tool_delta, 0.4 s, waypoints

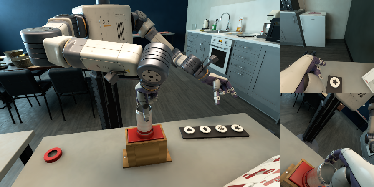R -3 287 424, 1 100 1, -17 -1 98, 61, tips 15 9 124, 24 84 125, 6 85 125, -10 40 66, -21 39 60. L 366 341 569, 27 80 -54, -90 0 -44, 72, tips 15 12 123, 15 -106 124, 6 -43 74, -10 -40 66, -21 -39 60. Base. Camera 509, -3 46 89, 100 6 0

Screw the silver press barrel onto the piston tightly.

R501499499500501409498t500503500i500498500m500498500r500500499l500500500 L500501501500500500499t500500500i500500500m500500500r500500500l500499501 B500500499
